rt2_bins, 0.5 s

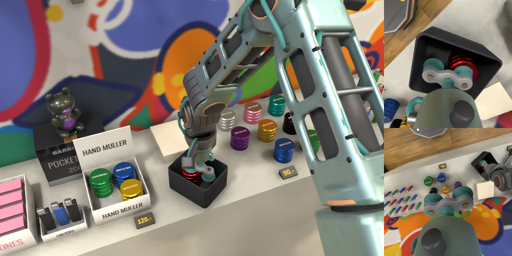R 450 90 387, 0 0 -100, 0 100 0, 40. L 521 275 55, 0 0 -100, 81 59 0, 40. Camera -9 503 713, 69 -27 -67, -37 -93 -1

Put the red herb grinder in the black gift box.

0 128 128 128 128 128 128 0 126 128 173 128 128 128 0
